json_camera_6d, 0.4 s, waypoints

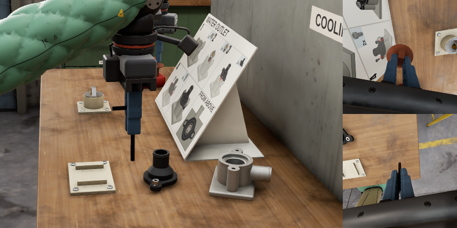R -61 18 894, -3 94 34, 27 34 -90, 6. L -46 -156 1547, -4 94 33, -98 -10 17, 12. Base. Camera 543, 4 -94 -34
{"right": {"position": [-0.061, 0.018, 0.894], "rotation": [0.963, -0.060, 0.261, 0.266, 0.340, -0.902], "gripper": 0.006}, "left": {"position": [-0.046, -0.156, 1.547], "rotation": [-0.188, 0.322, -0.928, -0.981, -0.096, 0.166], "gripper": 0.012}, "base": [0.000, 0.000, 0.000]}

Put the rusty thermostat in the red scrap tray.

{"right": {"position": [-0.061, 0.018, 0.894], "rotation": [0.963, -0.060, 0.261, 0.266, 0.339, -0.902], "gripper": 0.000}, "left": {"position": [-0.072, -0.208, 1.687], "rotation": [-0.188, 0.324, -0.927, -0.981, -0.097, 0.165], "gripper": 0.000}, "base": [0.000, 0.000, 0.000]}
